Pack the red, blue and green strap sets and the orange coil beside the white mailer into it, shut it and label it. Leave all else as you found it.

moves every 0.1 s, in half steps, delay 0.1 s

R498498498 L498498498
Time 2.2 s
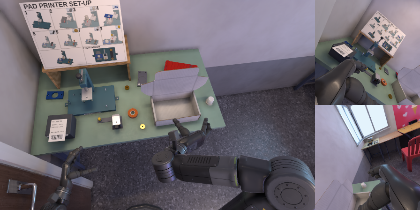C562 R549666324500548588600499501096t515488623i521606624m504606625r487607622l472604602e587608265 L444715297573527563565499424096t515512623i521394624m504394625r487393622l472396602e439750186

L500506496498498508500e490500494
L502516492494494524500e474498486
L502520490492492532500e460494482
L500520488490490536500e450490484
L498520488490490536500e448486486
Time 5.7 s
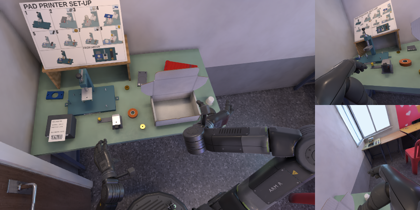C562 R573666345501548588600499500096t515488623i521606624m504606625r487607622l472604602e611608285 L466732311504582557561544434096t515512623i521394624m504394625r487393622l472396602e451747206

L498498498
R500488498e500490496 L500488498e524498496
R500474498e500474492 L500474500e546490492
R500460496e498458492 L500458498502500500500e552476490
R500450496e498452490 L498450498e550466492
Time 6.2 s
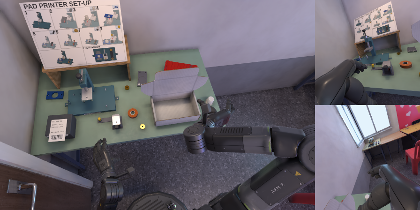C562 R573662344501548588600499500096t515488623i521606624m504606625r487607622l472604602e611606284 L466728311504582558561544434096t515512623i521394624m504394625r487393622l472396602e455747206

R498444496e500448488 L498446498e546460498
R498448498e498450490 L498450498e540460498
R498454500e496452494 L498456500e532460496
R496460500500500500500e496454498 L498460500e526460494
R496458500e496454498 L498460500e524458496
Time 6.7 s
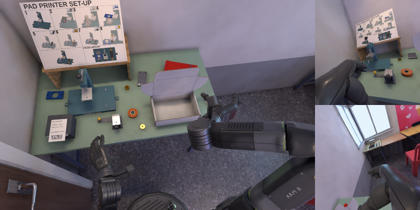C562 R574649344501548588600499500096t515488623i521606624m504606625r487607622l472604602e610593281 L466715310504581558561544434096t515512623i521394624m504394625r487393622l472396602e466736205

R496460500e496456498 L498462500e524458496
R498460500e496456498 L498462500e524458496
R498460502e496454500 L498460500e526458496
R496456502e496454498 L498458500e530458498
R496458500e496454498 L498460500e530458500
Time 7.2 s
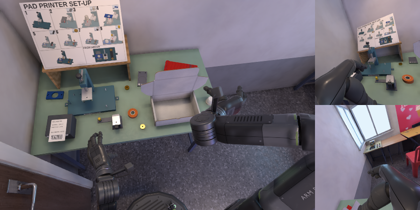C562 R573638344501548588600499500096t515488623i521606624m504606625r487607622l472604602e609580281 L466704311504581558561544434096t515512623i521394624m504394625r487393622l472396602e473725203

R496464500e494458502 L498468498498500500500e532460496
R496474500e492460506 L498476498e534462492
Re494478506 L498488500e530478494
R498498500 Le518494498
hold
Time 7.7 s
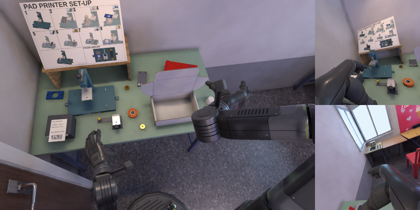C562 R573632344501547588600499500096t515488623i521606624m504606625r487607622l472604602e607570282 L465698310504582557561543434096t515512623i521394624m504394625r487393622l472396602e481715202

hold
hold
hold
B501496500
B503488500
B506478501
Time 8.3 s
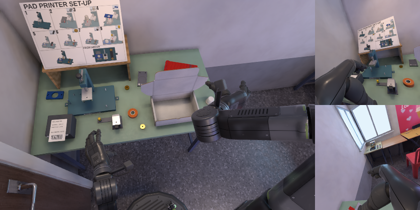C562 R573632344501547588600499500096t515488623i521606624m504606625r487607622l472604602e607570282 L466698311504582557561544434096t515512623i521394624m504394625r487393622l472396602e482716203

B508469501
B510461501
B512454501
B514448501
B514446501
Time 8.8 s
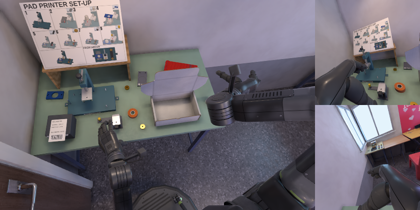C562 R586632358500547588600499500096t515488623i521606624m504606625r487607622l472604602e620571296 L478698324504582558561544434096t515512623i521394624m504394625r487393622l472396602e495716216

B515443502
B515444502
B515445501
B514446501
B513450501
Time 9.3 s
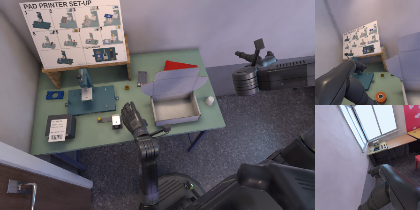C562 R607632381500548588600499501096t515488623i521606624m504606625r487607622l472604602e641570319 L499698347503582557561544434096t515512623i521394624m504394625r487393622l472396602e516716238

B511457501
B510464501
B508472501
B505481501
B502490500
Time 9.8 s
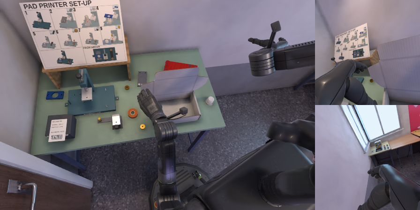C562 R622632399499548588600499501096t515488623i521606624m504606625r487607622l472604602e656570336 L515698363503582557562544434096t515512623i521394624m504394625r487393622l472396602e532716255

hold
hold
hold
hold
hold
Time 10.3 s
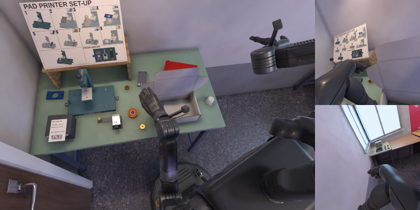C562 R623631399499547588600499501096t515488623i521606624m504606625r487607622l472604602e658570337 L516698364503582558562544435096t515512623i521394624m504394625r487393622l472396602e534716257

hold
hold
hold
hold
hold
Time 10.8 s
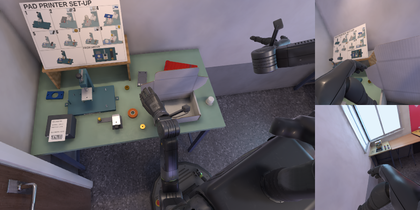C562 R624632400499548588600499501096t515488623i521606624m504606625r487607622l472604602e658570337 L516698365503582557562544434096t515512623i521394624m504394625r487393622l472396602e534716257

hold
R500502500498500502500
R500510500494500508500
R498520500490502514500e516510502
R498530498486504522500e522512502
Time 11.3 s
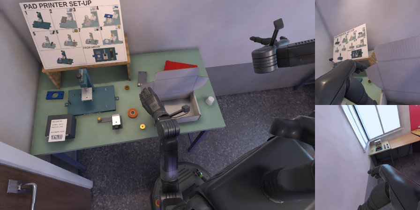C562 R624633400498549587600502501096t515488623i521606624m504606625r487607622l472604602e660571338 L516698365503582557562544434096t515512623i521394624m504394625r487393622l472396602e534716257

R494540496480504532500e532518502
R488548496476504540500e542526504
R480554494472504548500e548536506
R468556490470504558500e556542504
R454554486467504568500e560550505
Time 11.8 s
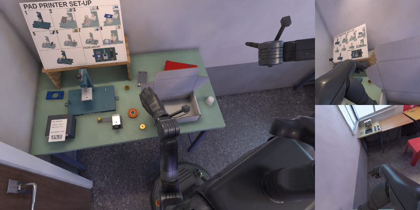C562 R621645399484562577594532494096t515488623i521606624m504606625r487607622l472604602e668577339 L516698365503582557562544434096t515512623i521394624m504394625r487393622l472396602e534716257

R440544483465504576500e560558505
R422530483465506584500e562570509
R410510485465508592500e562580509
R404484491465508598500e558588508
R404456501467512606500e554598508
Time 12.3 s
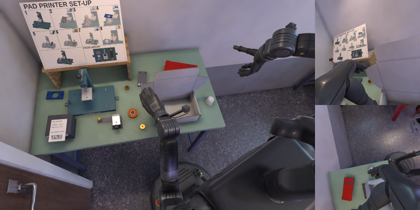C562 R602655394442555560549582471096t515488623i521606624m504606625r487607622l472604602e683593341 L516698365503582557562544434096t515512623i521394624m504394625r487393622l472396602e534716257

R412428515467518612500e548608510
R426404531465522616500e538618514
R452388552463526618500e528626516
R481384572461532618500e516628516
R511392590457538616500e502630518
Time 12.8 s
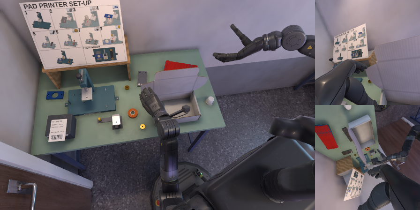C562 R581633401423500564453569445096t515488623i521606624m504606625r487607622l472604602e694620344 L516698365503582557562544434096t515512623i521394624m504394625r487393622l472396602e534716257

R537414604451540612500e486634522
R557446614445542606500e476630520
R567486621439542597500e462624520
R567528619433540591500e450618520
R553572608427536579500e440610517
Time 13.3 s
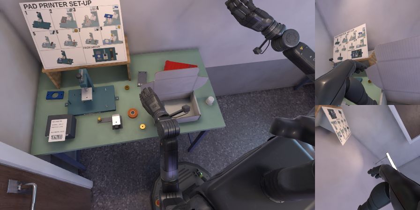C562 R595614430469482594412468465096t515488623i521606624m504606625r487607622l472604602e690652349 L516698365503582557562544434096t515512623i521394624m504394625r487393622l472396602e534716257

R533604592421532571500e430604517
R505628570419526561500e426590515
R478646548416518555500e422580513
R454648526414512551500e422566513
R438646505412508551500
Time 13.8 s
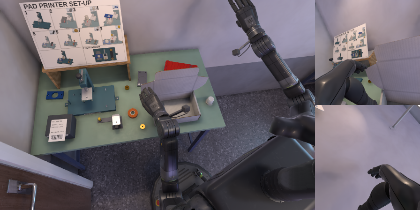C562 R602645452490542590449420531096t515488623i521606624m504606625r487607622l472604602e672677353 L516698365503582557562544434096t515512623i521394624m504394625r487393622l472396602e534716257

R430630489414506551500
R430612477418508551500e440524511
R430596469422510547500e448514512
R438576467430510539500e456510512
R446560466440510533500e462508510
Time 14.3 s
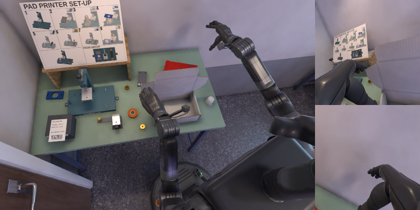C562 R583682448462584538486454588096t515488623i521606624m504606625r487607622l472604602e654687357 L516698365503582557562544434096t515512623i521394624m504394625r487393622l472396602e534716257

R454544468450510526500e470504508
R464530472462508518500e476502506
R472522478470506512500e480502506
R480514482480504508500e486500504
R488504490488502504500
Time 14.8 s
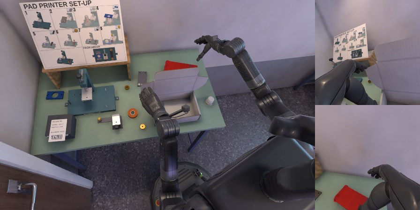C562 R571694439445583505500495600096t515488623i521606624m504606625r487607622l472604602e646688358 L516698365503582557562544434096t515512623i521394624m504394625r487393622l472396602e534716257

hold
R498498498
hold
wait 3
R500494496
hold
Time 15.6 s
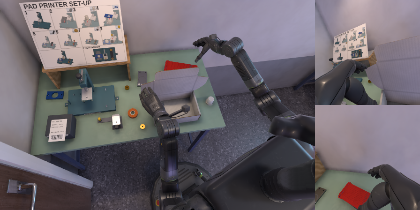C562 R569695438443582500501500600096t515488623i521606624m504606625r487607622l472604602e645688359 L516698365503582557562544434096t515512623i521394624m504394625r487393622l472396602e534716257

hold
R498496498
hold
R498498498
R494516500
R486544506
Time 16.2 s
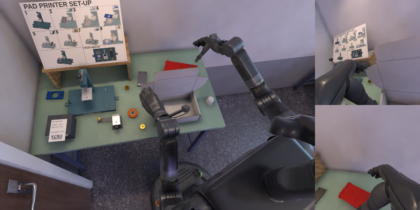C562 R569694438443582501501500600096t515488623i521606624m504606625r487607622l472604602e645688359 L516698365503582557562544434096t515512623i521394624m504394625r487393622l472396602e534716257

R478572512
R474588516
R472596516
R470598516
R474586514
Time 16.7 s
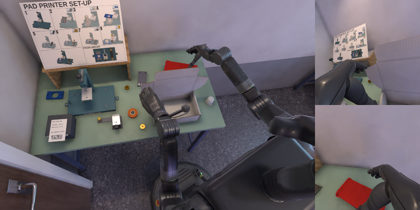C562 R563716442443582500500500600096t515488623i521606624m504606625r487607622l472604602e639692356 L516698365503582557562544434096t515512623i521394624m504394625r487393622l472396602e534716257

R480566510
R488540506
R494516500
hold
hold
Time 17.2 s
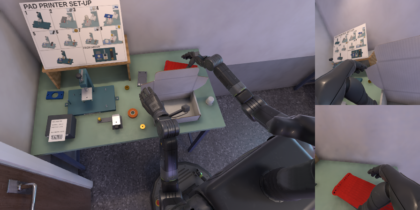C562 R560729444443582500501500600096t515488623i521606624m504606625r487607622l472604602e633695355 L516698365503582557562544434096t515512623i521394624m504394625r487393622l472396602e534716257

R500518498
R500538498
R500544498
R498540498
R498536498
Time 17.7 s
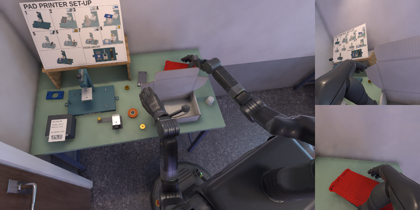C562 R560737444443582500501500600096t515488623i521606624m504606625r487607622l472604602e631696354 L516698365503582557562544434096t515512623i521394624m504394625r487393622l472396602e534716257

R500532498
R500518498
R500506498
R500504498500500500500
Rt499504501i500498501m500497500r500497500l500498501
Rt499509502i500492501m500492500r500492500l500494504
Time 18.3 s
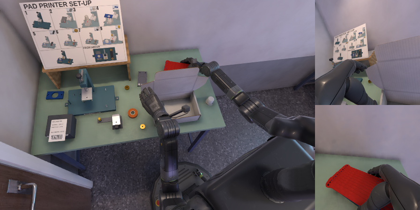C562 R560742444443582501501499600096t516486623i521606624m504606625r487607622l472605602e630696353 L516698365503582557562544434096t515512623i521394624m504394625r487393622l472396602e534716257

Rt499512502i500489501m500488500r500488500l500491505
Rt498509501i500494500m500495500r500495500
R498502496t498502500i500495500m500495500r500496500l499496502
Rt498511502i500494501m500498500r500495500l499495502
Rt499520502i500490501m500496500
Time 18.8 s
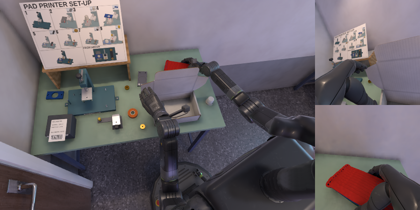C562 R560742444443582501501499600089t517493624i521597625m504595625r488596622l473597606e630696353 L516698365503582557562544434096t515512623i521394624m504394625r487393622l472396602e534716257

Rt499528501i500487501m500495500r500496500l500496502
Rt499524501
Rt499519500m500496500r500497500l500496502
Rt499513500i499490501r500497500l500501500
Rt498508500i500492501m500498500r500497500l500499500
Rt498505500i500494501m500499500
